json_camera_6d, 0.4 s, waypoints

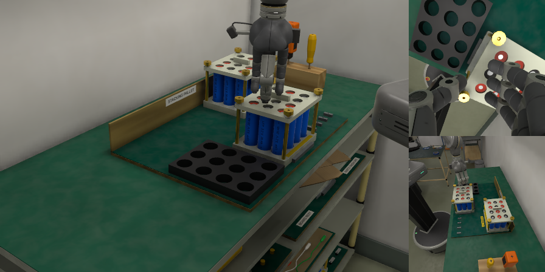R 152 -114 1147, -2 89 46, 18 -45 88, 32, tips 0 -28 176, 30 25 178, 0 26 178, -30 25 178. Base. Camera 623, 2 -89 -45
{"arm": {"position": [0.152, -0.114, 1.147], "rotation": [-0.984, -0.096, 0.151, 0.178, -0.447, 0.877], "gripper": 0.032, "thumb": [0.000, -0.028, 0.176], "index": [0.030, 0.025, 0.178], "middle": [0.000, 0.026, 0.178], "ring": [-0.030, 0.025, 0.178]}, "base": [0.000, 0.000, 0.000]}

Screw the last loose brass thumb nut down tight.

{"arm": {"position": [0.169, -0.107, 1.138], "rotation": [-0.869, 0.211, -0.448, -0.495, -0.407, 0.768], "gripper": 0.032, "thumb": [0.000, -0.029, 0.176], "index": [0.030, 0.025, 0.178], "middle": [0.000, 0.026, 0.178], "ring": [-0.030, 0.025, 0.178]}, "base": [0.000, 0.000, 0.000]}
